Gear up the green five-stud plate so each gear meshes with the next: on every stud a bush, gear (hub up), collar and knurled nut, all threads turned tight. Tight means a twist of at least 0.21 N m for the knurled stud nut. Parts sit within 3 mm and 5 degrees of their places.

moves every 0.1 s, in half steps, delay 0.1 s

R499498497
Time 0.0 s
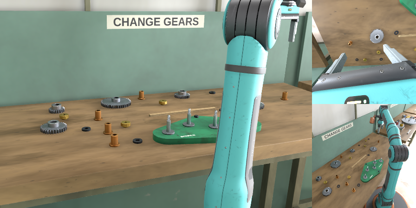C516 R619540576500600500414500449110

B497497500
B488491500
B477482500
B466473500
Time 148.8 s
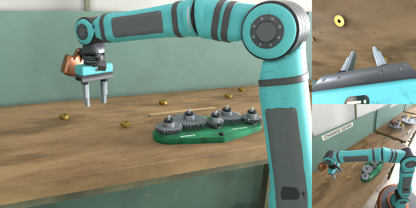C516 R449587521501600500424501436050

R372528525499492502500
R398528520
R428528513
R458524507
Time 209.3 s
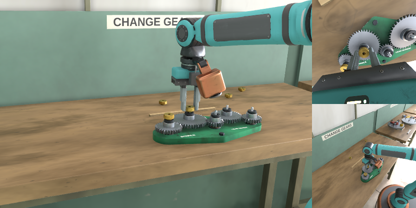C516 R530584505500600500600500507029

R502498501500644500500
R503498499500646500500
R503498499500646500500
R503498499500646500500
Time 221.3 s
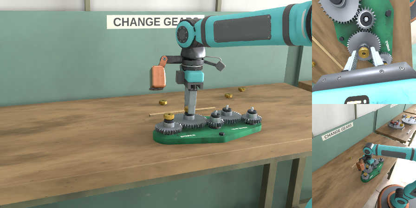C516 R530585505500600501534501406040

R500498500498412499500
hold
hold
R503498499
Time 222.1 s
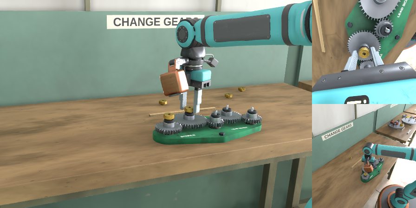C516 R531585506500600500574500433040

R501498498502528501500
R501498498500564500500
R501498498500600500500
R501498498500628500500
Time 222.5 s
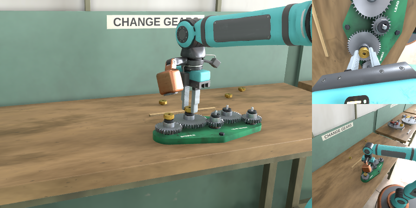C516 R531585506500600500559500419029

R501498498500640500500
R501498498500644500500
R501498498500646500500
R501498498500646500500
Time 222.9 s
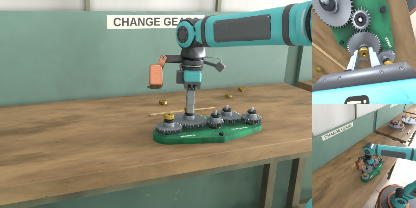C516 R531585505500600500478500403029

R500498500500646500500
R500498500500646500500
R500498500500646500500
R500498500500646500500
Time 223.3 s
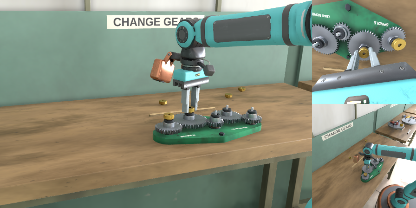C516 R530585505500600500420500440029

R500498500500646500500
R502498501500646500500
R502498501501646498500
R502498501501646498500
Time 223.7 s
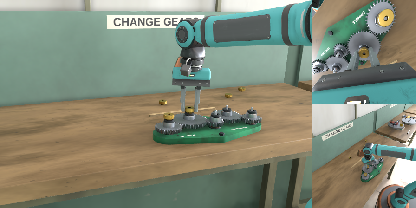C516 R530585505500600499403500526029

R502498501501646498500
R502498501501642498500
R503498499501628498500
R503498499501608498500
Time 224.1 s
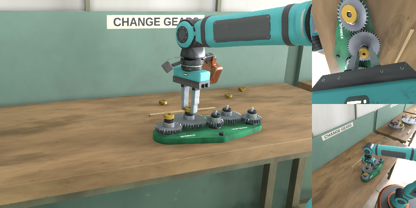C516 R530585505500600500450500586029

R503498499501586498500
R503498499500564500500
R503498499500538500500
R503498499500520500500
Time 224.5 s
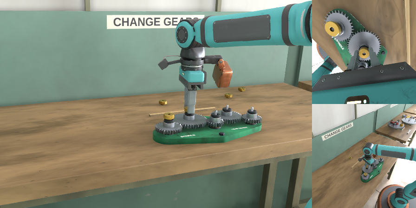C516 R530585506500600500487500599029

hold
hold
hold
hold
R503498499500516500500
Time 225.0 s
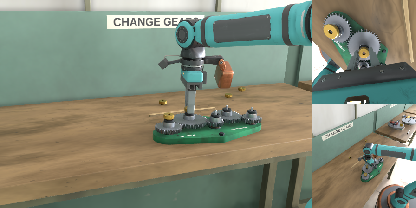C516 R530585506500600500490500600029

R503498499500530500500
R503498499500528500500
hold
R501498498500510500500
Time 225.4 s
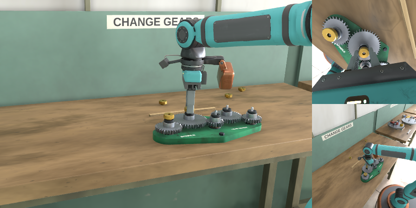C516 R531585506500600500502500600029

hold
hold
hold
R501498498500502500521
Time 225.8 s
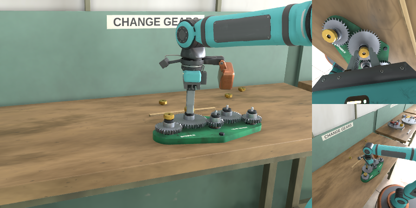C516 R531585506500600500504500600029

hold
hold
hold
hold
hold
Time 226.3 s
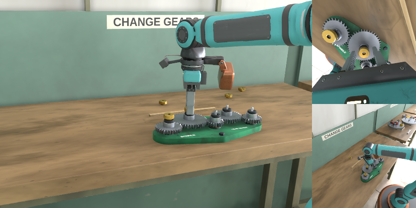C516 R530585505500600500505500600050

R501486498500496500500
R500470500500490500500
R498452510500468500500
R495444524500446500500
R488454547500428500500
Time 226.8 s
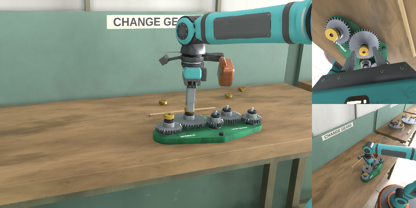C516 R530581506500600500499500600050

R483474566500418500500
R478494579500414500500
R475508585500412500500
R475514585502412501500
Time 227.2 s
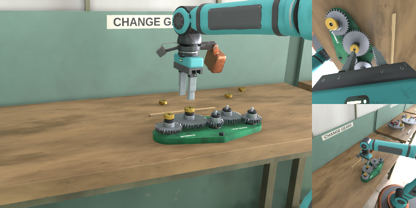C516 R527576517500600499453501588050

R477518586502412501500
R477520586502414501500
R477520586502414501500
R477522586500414500500
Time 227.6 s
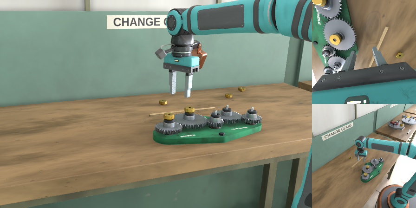C516 R524579529500600500420500560050

R476520587502412501500
R476522587500412500500
R476522587502412501500
R477522586500412500500
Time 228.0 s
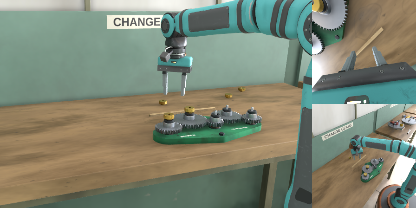C516 R519583545501600500401501511050

R477522586502414501500
R477522586500414500500
R478526584499414502500
R478528579499422502500
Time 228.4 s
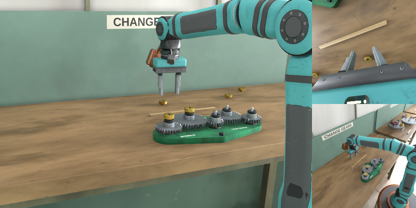C516 R516587557501600500405501469050

R481530570502436501500
R487530551502458501500
R491526533
hold
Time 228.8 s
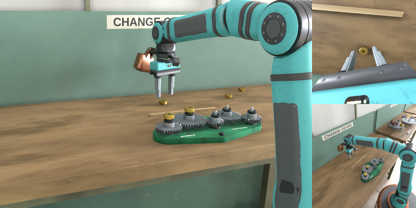C516 R512592569500600500424500435050

hold
R499502502500498500500
hold
hold
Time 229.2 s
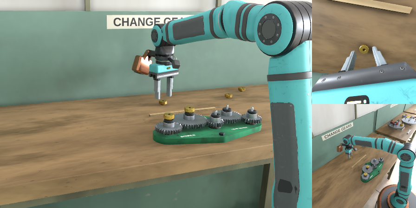C516 R512594571500600500426500433050

R501498498
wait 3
R500496496
hold
hold
R501498498
